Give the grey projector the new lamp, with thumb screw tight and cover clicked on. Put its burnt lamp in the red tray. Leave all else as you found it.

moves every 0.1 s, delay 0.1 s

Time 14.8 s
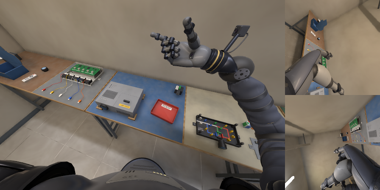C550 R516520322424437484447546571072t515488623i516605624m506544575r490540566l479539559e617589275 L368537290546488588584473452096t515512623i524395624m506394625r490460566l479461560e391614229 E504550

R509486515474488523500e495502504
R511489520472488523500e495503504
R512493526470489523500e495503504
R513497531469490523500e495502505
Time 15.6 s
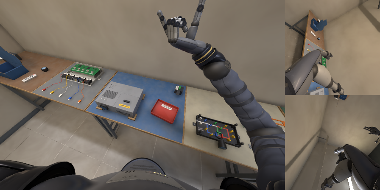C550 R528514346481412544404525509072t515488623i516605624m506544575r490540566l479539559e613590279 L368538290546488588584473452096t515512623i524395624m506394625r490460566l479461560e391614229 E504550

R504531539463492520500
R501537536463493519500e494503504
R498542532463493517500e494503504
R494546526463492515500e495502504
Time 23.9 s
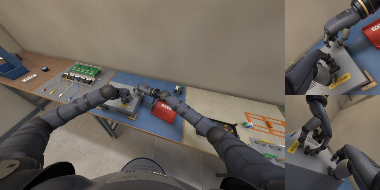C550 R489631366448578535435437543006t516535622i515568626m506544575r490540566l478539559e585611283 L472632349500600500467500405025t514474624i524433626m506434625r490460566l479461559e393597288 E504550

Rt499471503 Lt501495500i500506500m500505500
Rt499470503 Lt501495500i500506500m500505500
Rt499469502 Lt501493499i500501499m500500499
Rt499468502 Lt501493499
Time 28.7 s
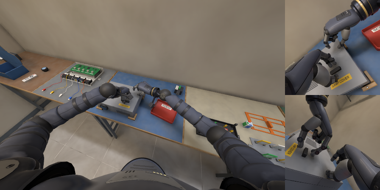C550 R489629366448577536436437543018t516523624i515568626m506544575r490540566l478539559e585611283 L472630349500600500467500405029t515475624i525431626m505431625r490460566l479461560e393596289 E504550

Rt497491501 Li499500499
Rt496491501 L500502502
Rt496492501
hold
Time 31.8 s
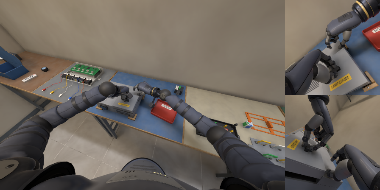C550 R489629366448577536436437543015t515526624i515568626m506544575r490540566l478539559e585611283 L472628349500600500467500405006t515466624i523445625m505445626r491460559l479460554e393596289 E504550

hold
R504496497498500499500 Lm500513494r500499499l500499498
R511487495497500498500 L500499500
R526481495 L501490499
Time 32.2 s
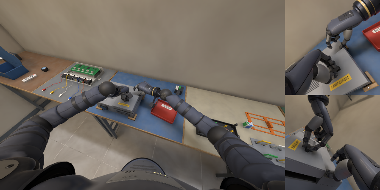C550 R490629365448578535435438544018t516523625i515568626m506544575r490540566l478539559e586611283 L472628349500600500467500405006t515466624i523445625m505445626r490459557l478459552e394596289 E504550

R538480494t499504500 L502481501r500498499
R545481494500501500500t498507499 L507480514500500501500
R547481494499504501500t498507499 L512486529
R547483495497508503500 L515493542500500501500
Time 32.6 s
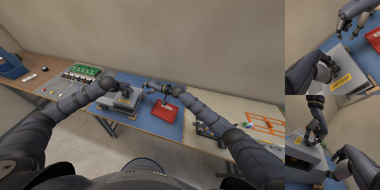C550 R505620363450579535435439545020t516521625i515568626m506544575r490540566l478539559e598606279 L474622351500600500467500406006t515467624i523445625m506445626r490457556l478459551e396594293 E504550

R546484496496513505500 L517498548
R546484495494518507500 L518500550501500501500
R545483495493522508500 L518500550
R545483495493524508500 L518499550501501501500e535487524
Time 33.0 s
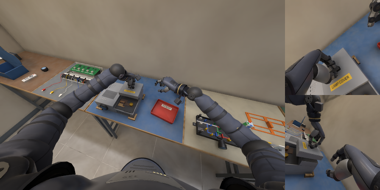C550 R528612361452578540453438563016t515525625i515568626m506544575r490540566l478539559e611604267 L482620374498600500467499406006t515467624i523445625m506446626r490457556l478459551e409592303 E504550

R546484496493526509500 L518500550501501501500t501478491i499510496m499512493e537484523
R545486497493525509500 L517501551501500501500e541483521
R540487497493523508500 L517504549501500501500
R531490498495518506500 L515514541502500501500
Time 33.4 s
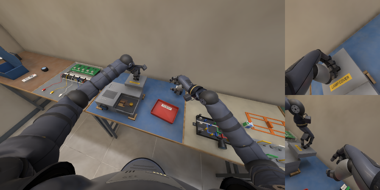C550 R548605359458576549488442580016t515525625i515568626m506544575r490540566l478539559e610611253 L490620396497600499466498406006t515467624i524445625m505446625r490457556l478459551e426586314 E504550

R521494499497512504500 L511527531502500501500
R510497500498506502500 L505538518
R501499500499502500500 L501542507
L499540501
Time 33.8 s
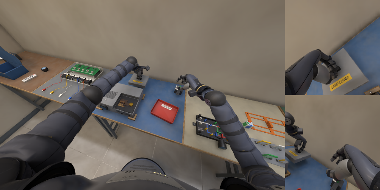C550 R556602359462577552504445584016t515525625i515568626m506544575r490540566l478539559e607614249 L494633408496600500466499406006t515467624i524445625m505446625r490457556l478459551e443582317 E504550

L499533499
L499523499
L500515499
L500507500
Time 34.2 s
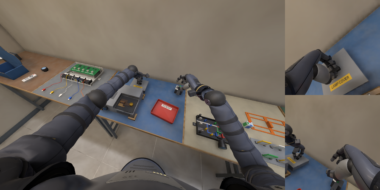C550 R556602359462577552504445584016t515525625i515568626m506544575r490540566l478539559e607615250 L494646407496600501466499406006t515467624i524445625m505446625r490457556l478459551e447587315 E504550

hold
hold
hold
L500500500t500478492m500513493
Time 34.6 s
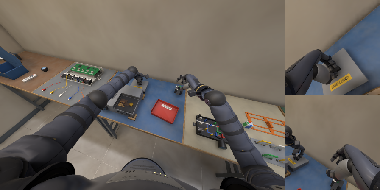C550 R556602359462577552504445584016t515525625i515568626m506544575r490540566l478539559e607615250 L494647408496600501466500406006t515467624i524445625m505446625r490457556l478459551e448587315 E504550

Lt500489497i499505499m500507497
Lt500499500i500500501m499500500
Lt500501500i500498500m499499500
Lt500502499i500497499m499497499
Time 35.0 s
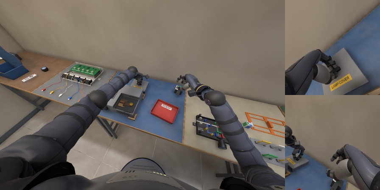C550 R556602359462577552504445584016t515525625i515568626m506544575r490540566l478539559e607615250 L493647408496600501466500406009t515468625i524444626m506445626r490457556l478459551e448587315 E504550

Lt500503499i500496499m500496499
Lt500507500i500491500m500490500r500501502l500501501
Lt500505500r500503503l500502505
Lt500501500r500502506
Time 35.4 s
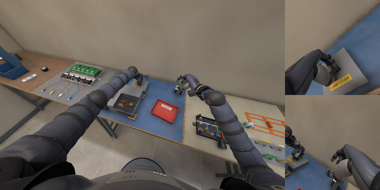C550 R556602359462577552504445584016t515525625i515568626m506544575r490540566l478539559e607615250 L493647408496600501466500406021t515473624i524438625m506437625r490458557l478459551e448587315 E504550

Lr500501504
hold
L500495500t500499501r500500502l501500502
L500486500
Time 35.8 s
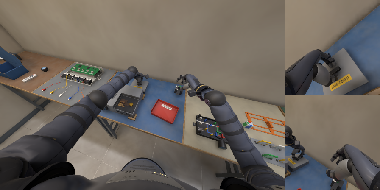C550 R556602359462577552504445584016t515525625i515568626m506544575r490540566l478539559e607615250 L494647408496600501466500406024t515473624i524434625m506434626r490459562l478461556e448587315 E504550

L499475500500504500500r500500502
L499465499500510500500m501500500r500500502l500500502
L499463495500518500500r500500502
L497469488499526500500r500500502l500500502e478491503
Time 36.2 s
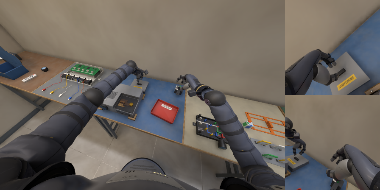C550 R556602359462577552504445584016t515525625i515568626m506544575r490540566l478539559e607615250 L494634407496600502456500410024t515473625i524434625m506434626r490459564l479461558e444585316 E504550

L495481482499530499500e476496500
L495492477499532499500
L495499475499532499500
L495501474499532499500
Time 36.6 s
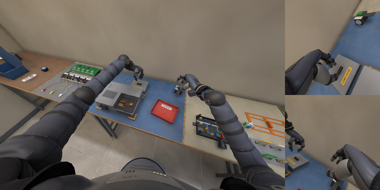C550 R556602359462577552504445584016t515525625i515568626m506544575r490540566l478539559e607615250 L492627399497600503421500439023t515473625i524434625m507434626r490459566l479461560e434583316 E504550

L494501474499532500500
L494501474499532500500
L494502474499532500500
L495502475499532500500
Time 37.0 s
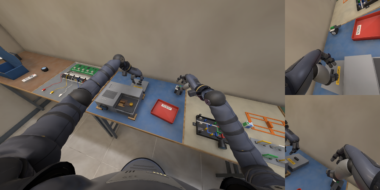C550 R556602359462577552504445584016t515525625i515568626m506544575r490540566l478539559e607615250 L490627389499600504403500476023t515473625i524434625m507434626r490459566l479461560e430585315 E504550

L495501475498532500500
L495501474498532500500
L495501474499532500500
L495501474499532501500
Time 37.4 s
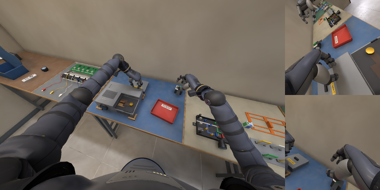C550 R556602359462577552504445584016t515525625i515568626m506544575r490540566l478539559e607615250 L487627377501600503405500531023t515473625i524434625m507434626r490459566l479461560e431584316 E504550

L494500475499532501500
L495500475498532501500
L495501474498532501500e504495502
L495501474499532501500e501497501
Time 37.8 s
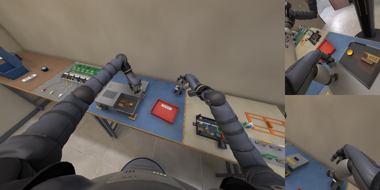C550 R556602359462577552504445584016t515525625i515568626m506544575r490540566l478539559e607615250 L485627366501600502430500572023t515473625i524434625m507434626r490459566l479461560e434582317 E504550

L494501475499531501500e497494501
L495500475499531501500e494488503
L495500475499532501500e493484504
L495501475499532501500e493482504
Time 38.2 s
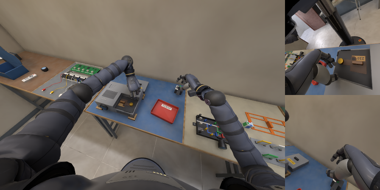C550 R556602359462577552504445584016t515525625i515568626m506544575r490540566l478539559e607615250 L482627355501600501472499596023t515473625i524434625m507434626r490459566l479461560e432579318 E504550

L495502479499530501500e496482504
L496504485499527501500e502483505
L498506490500522500500e503483505
L500507495500517500500e507486505
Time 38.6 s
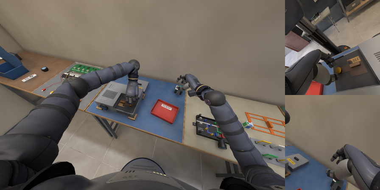C550 R556602359462577552504445584016t515525625i515568626m506544575r490540566l478539559e607615250 L481629346500600500516500599023t515472625i524434625m507434626r490459566l479461560e431572320 E504550

L500505499499511500500e506492502
L500502500e505497502
hold
hold
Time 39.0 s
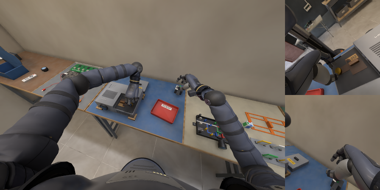C550 R556602359462577552504445584016t515525625i515568626m506544575r490540566l478539559e607615250 L480630346500600499529500596023t515473625i524434625m507434626r490459566l479461560e433568321 E504550

hold
hold
hold
L500500499
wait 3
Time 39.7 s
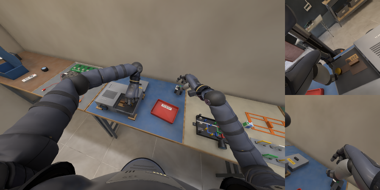C550 R556602359462577552504445584016t515525625i515568626m506544575r490540566l478539559e607615250 L480630345500600500529500596023t515472625i524434625m507434626r490459566l479461560e433568321 E504550

L500502499t500505500i500495500m500495500
L500505500e502498501
L499507500e503496502
L500507500e502497501
L500509500
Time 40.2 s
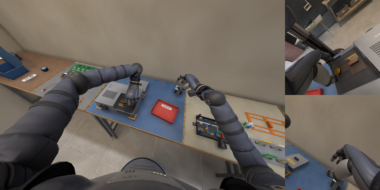C550 R556602359462577552504445584016t515525625i515568626m506544575r490540566l478539559e607615250 L480632345500600500529500596032t515477625i524430625m507429626r490459566l479461560e433567321 E504550

L500510500
L499510500
L500509500
L500505500
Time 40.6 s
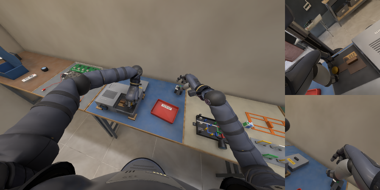C550 R556602359462577552504445584016t515525625i515568626m506544575r490540566l478539559e607615250 L480636345500600499529500596033t514477625i524429625m507429626r490459566l479461560e434568321 E504550

hold
hold
L500500499t501492500i500508500m500506500
Li500510500
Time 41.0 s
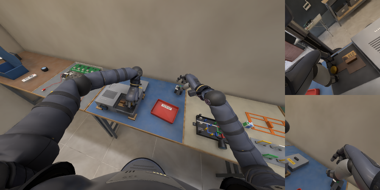C550 R556602359462577552504445584016t515525625i515568626m506544575r490540566l478539559e607615250 L480638346500600500529500596033t514477625i524429625m507429626r490459566l479461560e434569321 E504550

Lt500493500i499505500m500506500
Lt500499500i499504500m500506500
Lt500494498i499502499m500503499
Lt501488496i499506498m499504497r500500497l500500497
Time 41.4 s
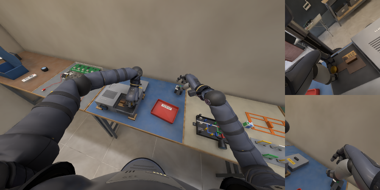C550 R556602359462577552504445584016t515525625i515568626m506544575r490540566l478539559e607615250 L480638345500600500529500596020t515472625i524437626m507437626r490459566l479461560e434569321 E504550

Lt501483495i499507498m499505497l501500497
Lt502483495i499507498m499506497
L500499499500489500500t502483495i499508498m500507498r500500497l501499498
R500499499 L500499499501469500500i499509497l501500498
L500500499501454500500t502481494m500507497r500500497l500500498e469504493
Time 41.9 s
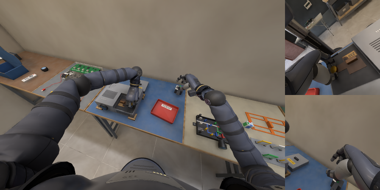C550 R556602359462577552504445584016t515525625i515568626m506544575r490540566l478539559e607615250 L480638345500600500522500597017t515470624i524438625m506437625r490459562l479460556e433569321 E504550

L500500500500450500500t503480493i498510497m500508497r500500497l500500498
L500499500500450500500t503479493l500500498
L500499500500450499500t503477492i498511496m500509496r499499497l500499498e455503483
L500500500500450499500l500499498
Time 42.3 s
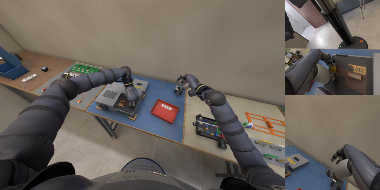C550 R556602359462577552504445584016t515525625i515568626m506544575r490540566l478539559e607615250 L480638345499600500461500592016t514469624i524438625m506438625r491460559l479460554e418572316 E504550

L500500500500450500500
L500499500500451500500t504477492r500499499l500499499e462494479
L500500500500452500500
L500500500501455500500
